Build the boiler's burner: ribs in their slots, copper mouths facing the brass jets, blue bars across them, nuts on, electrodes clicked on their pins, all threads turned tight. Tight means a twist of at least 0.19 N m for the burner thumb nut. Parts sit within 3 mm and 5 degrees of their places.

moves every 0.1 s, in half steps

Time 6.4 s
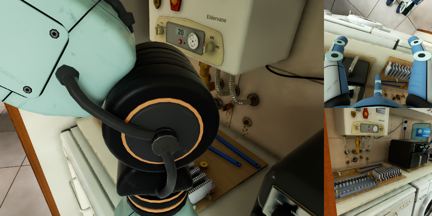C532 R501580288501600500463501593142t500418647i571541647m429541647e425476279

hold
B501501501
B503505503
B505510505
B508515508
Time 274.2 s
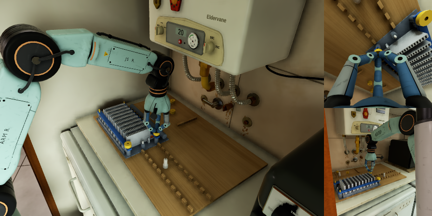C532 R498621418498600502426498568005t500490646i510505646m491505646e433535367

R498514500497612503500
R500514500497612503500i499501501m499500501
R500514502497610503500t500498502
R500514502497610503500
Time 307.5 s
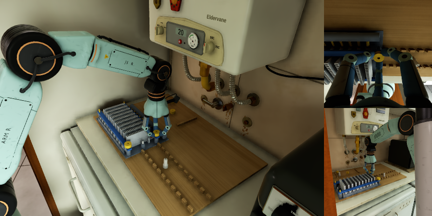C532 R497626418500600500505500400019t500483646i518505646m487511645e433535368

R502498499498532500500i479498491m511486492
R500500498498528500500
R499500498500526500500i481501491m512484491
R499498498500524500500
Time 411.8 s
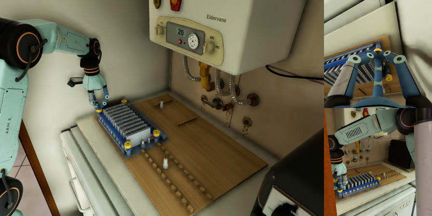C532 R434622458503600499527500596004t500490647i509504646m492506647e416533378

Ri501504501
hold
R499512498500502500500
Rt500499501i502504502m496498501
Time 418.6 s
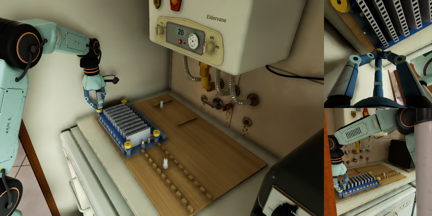C532 R433622458503600499446501416005t500490647i509506647m492506646e416533378

R502512500502604499500m499499500
R502512500500606498500
R502512500501608496500m498499500
R502512500501608496500
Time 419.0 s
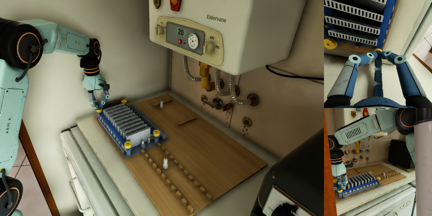C532 R433622458503600499402503478005t500490646i509505646m491506646e416533378

R502512499502606499500
R502512500502610499500m499499501
R500512500500608498500
R500512500501608496500t500499501i501500501
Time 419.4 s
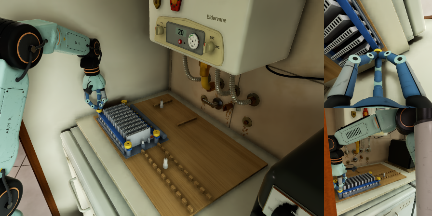C532 R433622458503600499411503546005t500490646i508505646m491506646e416533378

R502512500501608496500i501500501
R502512499502608499500m499499501
R502512499502610499500t500498500i502500501
R500512498500606498500m498498501
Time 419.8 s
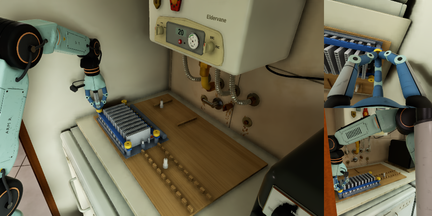C532 R433622458503600499480502598004t500490646i509505646m492505646e416533378

R500512498500606498500
R500508498500600498500
R500500498500566498500t500499501i502501502m498499502
R500490500500518500500m497499502
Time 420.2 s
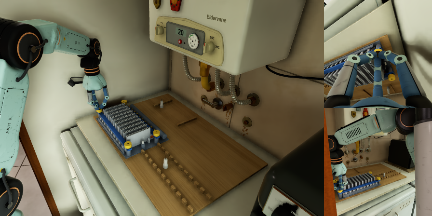C532 R434622458503600498536501593006t500488647i510505647m491504647e416533378

R500488500498462500500
R500494500498418501500t500501500i499500500m500501500
R500500500497398503500i499500499m501501499
R500500500497394503500
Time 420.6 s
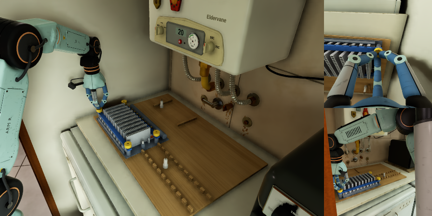C532 R434620458503600498487502599006t500489647i510505647m490504648e416533378

R500500500498394501500i499500499m501501499
R500500500498394501500
R500500500497394503500
R500500500497392503500
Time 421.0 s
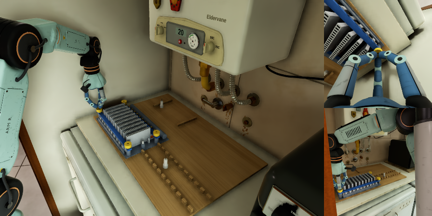C532 R434620458503600498414503552005t500489647i509505646m491505647e416533378

R500500500498394501500
R500500500498396501500
R500500500498394501500
R500500500497394503500
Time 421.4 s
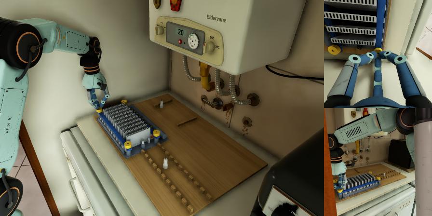C532 R434620458503600498401503485005t500489647i509505646m491505647e416533378

R500500500497394503500
R500502500498394501500
R500500500498394501500
R500502500498400501500
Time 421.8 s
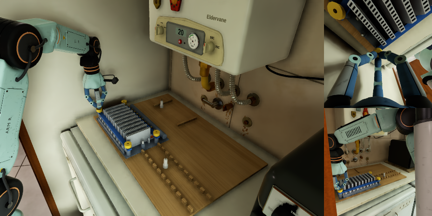C532 R433620458503600498441500419005t500489647i509505646m491505647e416533378

R500512500498438501500
R500520500500486500500
R500516500502540499500
R500512500502584499500
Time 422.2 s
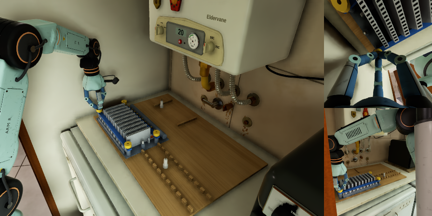C532 R433622458504600499447501415005t500490646i509505646m492506646e416533378

R502512500500604498500
R502512499500610498500m499499501
R500512498500610498500
R500512498502608499500m498499501
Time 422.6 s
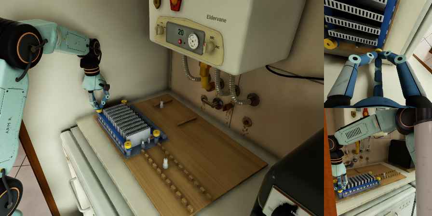C532 R433622458503600499405503469004t500490646i509505646m492506646e416533378

R500512498502608499500
R500512498500608498500t500499501i500501501
R500512500500608498500
R500512500500608498500i501501501m498499502
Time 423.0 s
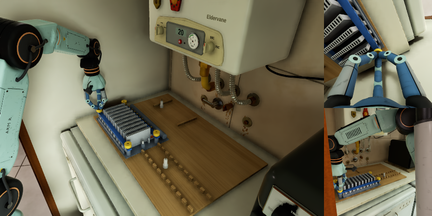C532 R433622458503600499416503554004t500490647i508505646m491506646e416533378

R500512498500610498500
R500512498500610498500
R500512498502608499500
R500512498502608499500
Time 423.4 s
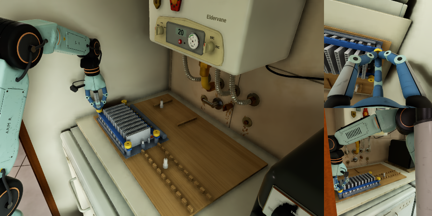C532 R434622458503600499480502598004t500490647i509505646m492506647e416533378

R500512500500608498500t500498500i501502501m497498501
R500512500500602498500m496498501
R498512500500564498500
R499512498500524500500i501502502
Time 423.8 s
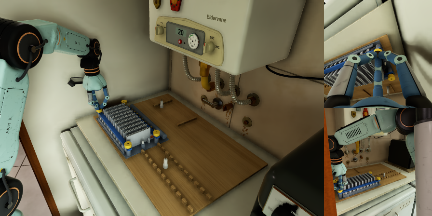C532 R434622458503600499535500594004t500489646i509504646m492505646e416533378

hold
Rt500499501i502502502
R500510498i502503502
R500500498i503503502
R500490500498494500500t500499501m496498501
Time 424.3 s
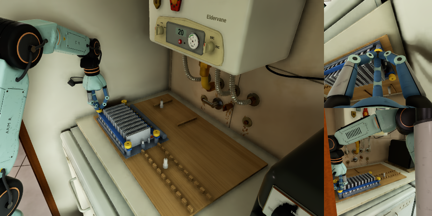C532 R434622458503600498537501593007t500489647i509506647m489504647e416533378

R500490500498458501500m498500501
R500494500498418501500t500501500i500499500m501501500
R500498500498398501500i499499499m503502499
R500500500497394503500
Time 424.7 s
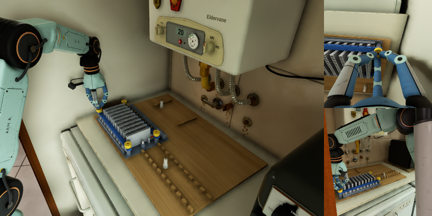C532 R434620458503600498486502599007t500489647i510506648m489505647e416533377

R500500500497396503500i499499499
R500500500498394501500
R500500500498394501500
R500500500497394503500
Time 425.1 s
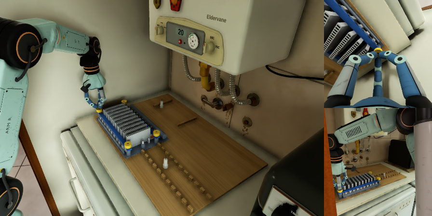C532 R433620458503600498414504551006t500490647i509505647m491506647e416533377

R500502500497394503500
R500502500498394501500
R500500500498392501500
R500498500498394501500
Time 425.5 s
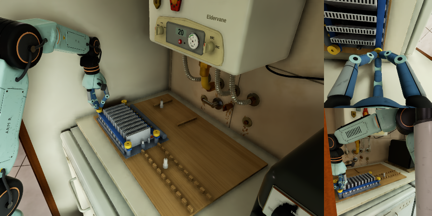C532 R434620458503600498403503475006t500490647i509505647m491506647e416533378

R500500500498396501500
R500500500497394503500
R500500500497394503500
R500502500498400501500
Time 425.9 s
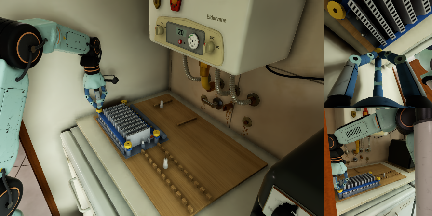C532 R434620458503600498450500414006t500490647i509505647m491506647e416533378

R500512500498440501500
R500522500500486500500
R500518500502540499500
R500512498502584499500
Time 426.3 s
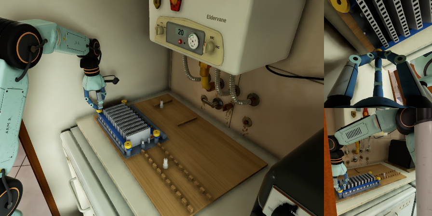C532 R433622458503600499447501415005t500490646i510505647m491506646e416533378

R500512500500604498500
R500512500500610498500t500499500m499499501
R500512500500610498500
R500512500500608498500t500499500i499501500m499499501
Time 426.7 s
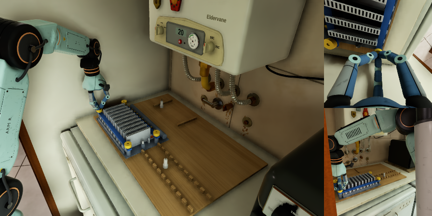C532 R433622458503600498402503479005t500490646i510504646m492505646e416533378

R502512500502608499500
R502512499503608497500t500499501
R500512498501608496500
R500512500500610498500i499502501
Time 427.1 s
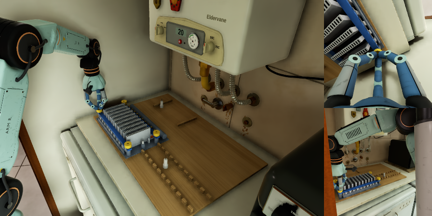C532 R433622458503600499416504554005t500489647i510504646m492506646e416533378

R500512500502608499500i499503501m498499502
R500512500502608499500
R500512500500608498500i499503501
R500512500500608498500i499503501m497499501
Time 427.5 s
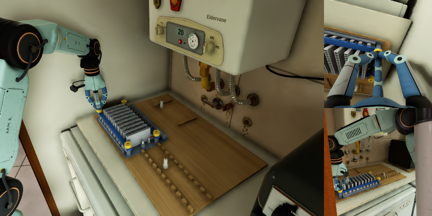C532 R433622458503600499470502595004t500489647i509504646m492505647e416533378

R500512498500608498500
R500510498502602499500
R500500500500566498500i500503501
R500490500498518500500m497498501
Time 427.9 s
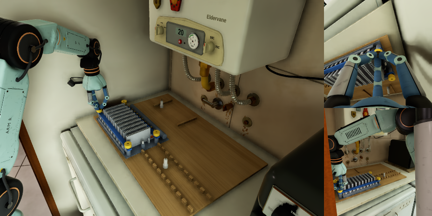C532 R433622458503600498535501594005t500489647i508506647m490505647e416533378

R502490500500462502500m499500500
R500494500500418502500t500501500i501499500m501501500
R500498500498400501500m502501499
R500500500498394501500i501498499
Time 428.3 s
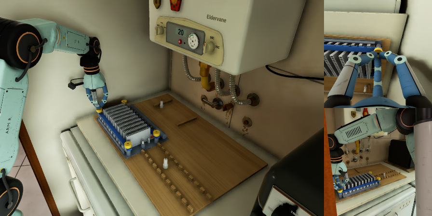C532 R434620458503600498478502597005t500490647i509506647m490505647e416533378

R500500500497392503500
R500500500497392503500
R500500500498394501500
R500500500498394501500
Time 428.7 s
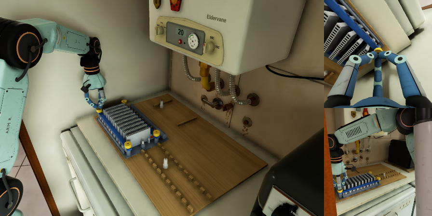C532 R434620458503600498415503552005t500490647i509505646m491505646e416533377

R500500500498392501500
R500502500498394501500
R500500500498396501500
R500500500495394503500
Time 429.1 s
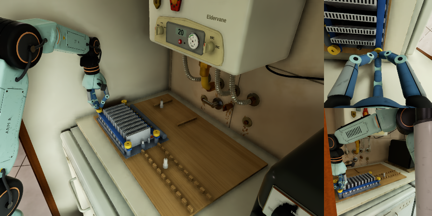C532 R434621458503600499401503485005t500490647i509505646m491505646e416533377

R500500500495394503500
R500500500498394501500
R500500500500394502500
R500500500497402503500
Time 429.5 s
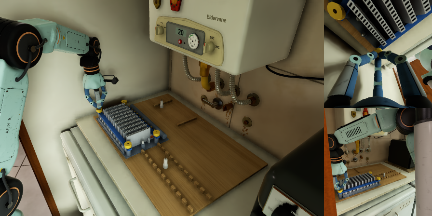C532 R434621458503600498449500414005t500490647i509505646m491505646e416533378

R500500500498438501500
R500500500500478500500
hold
R500500500500500500500
R500502500
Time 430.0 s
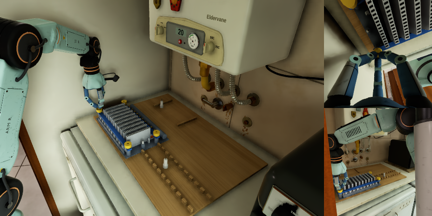C532 R434620458503600498466499406005t500490647i509505646m491505646e416533378

R500512500
R500522500500508500500
R500516500502544500500
R500512498502584499500t500498500
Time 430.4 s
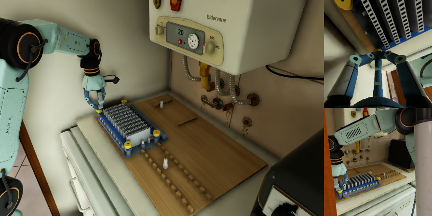C532 R433622458503600499453500412003t500491646i509505646m492506646e416533378

R500512498500602498500
R500510498500606498500i500500501m498500501
R502510500500608498500t500498501
R500510500500610498500
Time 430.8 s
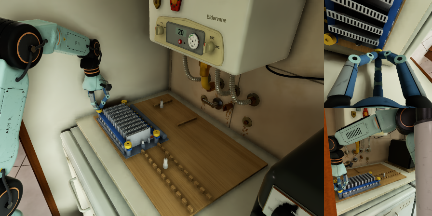C532 R433622458503600499408502460004t500490646i509504646m492505646e416533378

R500510500500606498500t500498502m498500502
R502510500501606496500i501502501
R502510500503606497500m497500502
R500510500502608499500t500497501i501503501
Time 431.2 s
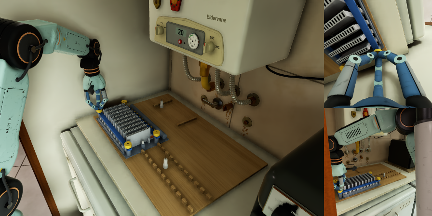C532 R433622458503600498407504537003t500491646i509503646m493506646e416533378

R500510500502608499500m495500502
R500510502500608498500i500504502
R501510502503608497500i500505502m494500502
R501510502503606497500i500507502
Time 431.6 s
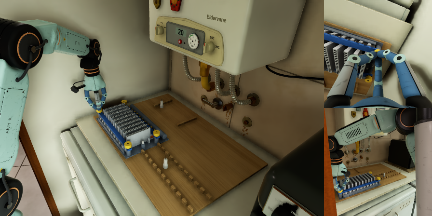C532 R433622458503600498462503592004t500489647i510501646m493505646e416533378

R502510500502606499500t500501500m493500503
R503508503502602499500i501509503
R504498501500564498500i501510503m492500503
R502488500500518500500t500501499i501510503
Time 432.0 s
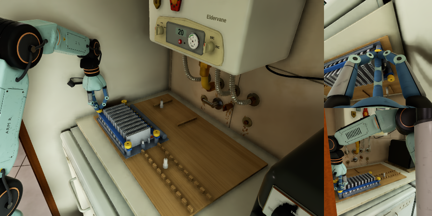C532 R433622458503600498533501594004t500489647i509502646m492505646e416533378

R501490502500464500500i501507502
R500494500498424501500i500498500m502501500
R500498500498406501500i500495499m504500499
R500500500498402501500m504500498
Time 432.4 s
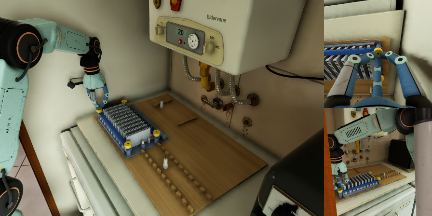C532 R434621458503600498500502600009t500490646i509509648m487505648e416533378

R500500500498402501500i500497499
R500500500497402503500
R500500500497402503500m501500500
R500500500498402501500
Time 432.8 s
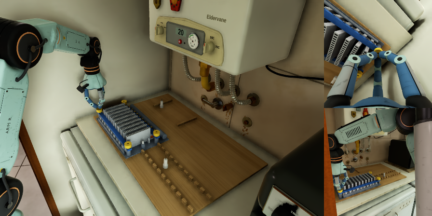C532 R434621458503600498426503567005t500490646i509505647m490505646e416533378

R500500500498402501500
R500500500498402501500
R500502500498404501500
R500502500498408501500
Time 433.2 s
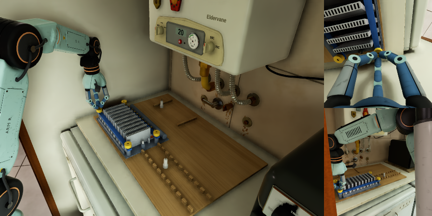C532 R434621458503600498400503501005t500490646i509505647m491505647e416533378

R500512500498442501500
R500520500500484500500
R500516500500532500500
R500512500500568498500
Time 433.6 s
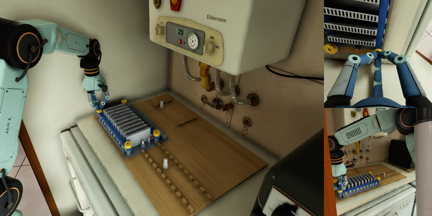C532 R433622458503600498401503485004t500490646i510504646m491505646e416533378

R501512502502584499500m499501501
R501510502502586499500i499502501
R501510502500586498500t500499501i498504501
R501510504501586496500m497500502
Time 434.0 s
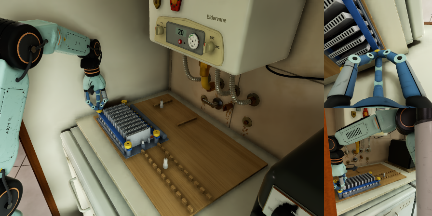C532 R433622458503600498411503545004t500490646i511501646m493506646e416533378

R501510504503586497500i498505501m496499502
R500510502502580499500t500493501i504509502m489503502
R500502500503554503500t500483500i512515501m480508501
R500494502505522505500t500481500i514517501m478509501
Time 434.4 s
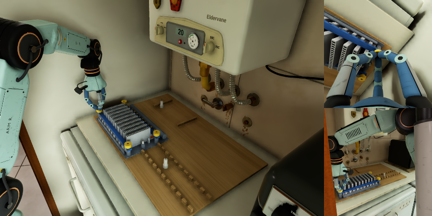C532 R433622458502600498446502584013t500483647i512506645m488507645e416533378

R501492502t500490500i514515501m481509501
Rt500499500i505502500m497502500
R500500500t500503500i500496500m505499500
Ri497494500
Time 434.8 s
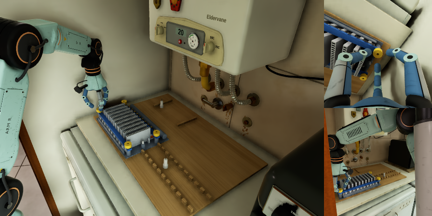C532 R434621458500600500447500585039t500474646i523516646m475513647e416533377

hold
Rm502499500
R500502500
R500512498
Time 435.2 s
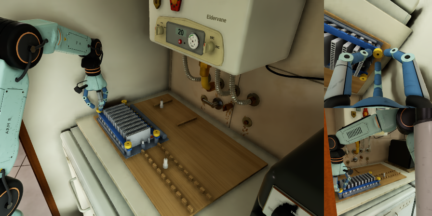C532 R434622458500600500447500585033t500476646i521512646m479512647e417533377

R500524498
R500522498
R500512498
R500504500
